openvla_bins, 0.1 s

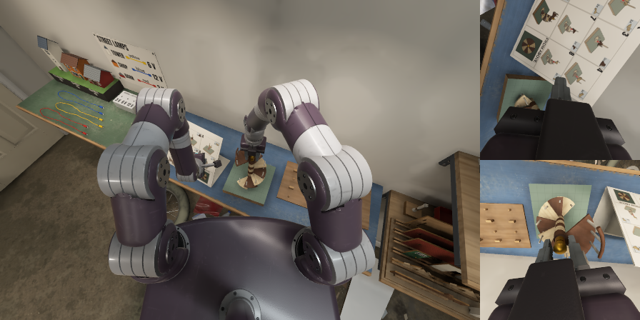R 52 -14 873, 1 50 86, -99 -13 8, 34. L -164 4 899, 5 -16 99, 5 -99 -17, 0. Base. Camera 1004, 0 -50 -87

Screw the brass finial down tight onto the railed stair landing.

128 128 128 128 126 124 11 128 128 128 128 128 128 0 128 128 128
